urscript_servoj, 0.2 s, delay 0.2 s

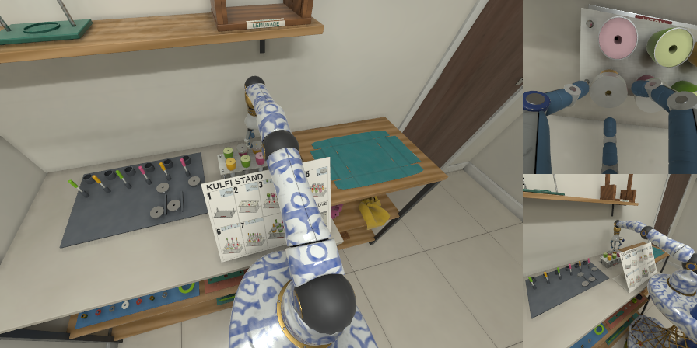R joints 1 70 2 27 -2 83 -71, 717 -12 136, 1 0 -100, 34 94 0, 58, tips 0 -37 147, 32 19 147, -32 18 147. Torso joints 594. Base. Head -14 50. Camera 15 133 764, 62 -15 -77, -23 -97 0
servoj([0.0241, 1.2142, 0.0262, 0.4710, -0.0269, 1.4424, -1.2330])
rq_move(151)
set_thumb([0.000, -0.037, 0.147])
set_index([0.032, 0.019, 0.147])
set_middle([-0.032, 0.018, 0.147])
set_torso([0.594])
set_base([0.000, 0.000, 0.0000])
set_head([-0.2367, 0.8774])

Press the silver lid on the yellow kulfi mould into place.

servoj([0.0241, 1.2556, 0.0269, 0.3848, -0.0259, 1.4957, -1.2350])
rq_move(169)
set_thumb([0.000, -0.032, 0.147])
set_index([0.028, 0.016, 0.147])
set_middle([-0.028, 0.015, 0.147])
set_base([0.000, 0.000, 0.0001])
